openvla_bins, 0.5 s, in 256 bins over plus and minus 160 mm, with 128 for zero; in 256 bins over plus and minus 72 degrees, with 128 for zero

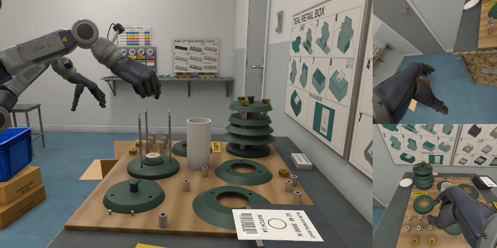R -110 -87 831, 21 70 68, 91 11 -40, 17, tips 15 24 124, 16 69 125, 6 43 74, -10 40 66, -21 39 60. L -384 -69 1098, 0 97 24, -79 15 -60, 96, tips 15 12 123, 21 -106 124, 4 -106 125, -13 -107 122, -28 -104 102. Base. Camera 321, 0 -97 -25

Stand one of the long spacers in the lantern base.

121 187 187 116 137 135 33 128 127 129 127 128 129 128 128 129 128 128 127 128 128 127 128 128 128 128 128 128 255 128 128 128 128 128 128 128 128 128 128 128 128 128 128 128 128 128 128
